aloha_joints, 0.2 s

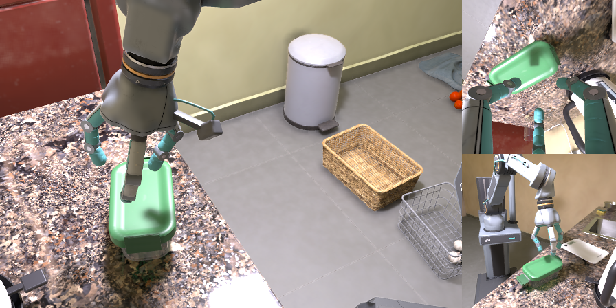R joints -17 40 67 -17 67 -50, 692 196 136, 26 9 -96, 63 74 24, 66, tips 0 -41 146, 35 20 146, -35 20 146. Torso joints 505. Camera 471 652 598, 14 -73 -67, -98 -18 0
[-0.295, 0.705, 1.163, -0.304, 1.168, -0.880, 0.46, 0.000, -0.041, 0.146, 0.035, 0.020, 0.146, -0.035, 0.020, 0.146, 0.505]

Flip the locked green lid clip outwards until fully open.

[-0.295, 0.705, 1.169, -0.302, 1.161, -0.879, 0.47, 0.000, -0.041, 0.146, 0.036, 0.021, 0.147, -0.036, 0.021, 0.147, 0.505]
